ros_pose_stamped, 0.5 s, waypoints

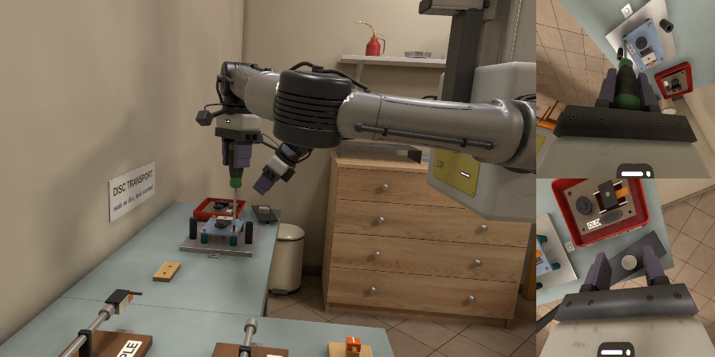R 492 -309 93, 55 -13 -82, -23 -97 0, 50. L 545 -36 207, 0 1 -100, 69 -72 0, 29. Base. Camera 461 836 350, 1 -98 -20, -100 -3 5
right_pose: {position: {x: 0.4917, y: -0.3093, z: 0.0929}, orientation: {x: 0.948, y: -0.110, z: 0.295, w: 0.036}}
right_gripper: {position: 0.0504}
left_pose: {position: {x: 0.5454, y: -0.0362, z: 0.2074}, orientation: {x: -0.929, y: -0.371, z: -0.001, w: 0.003}}
left_gripper: {position: 0.0290}
base: {forward: 0.0000, left: 0.0000, turn_left: 0.000}

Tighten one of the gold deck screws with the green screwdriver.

right_pose: {position: {x: 0.4918, y: -0.3090, z: 0.0929}, orientation: {x: 0.948, y: -0.110, z: 0.295, w: 0.036}}
left_pose: {position: {x: 0.5454, y: -0.0359, z: 0.2076}, orientation: {x: -0.553, y: -0.833, z: 0.000, w: 0.003}}
left_gripper: {position: 0.0004}
base: {forward: 0.0000, left: 0.0001, turn_left: 0.000}
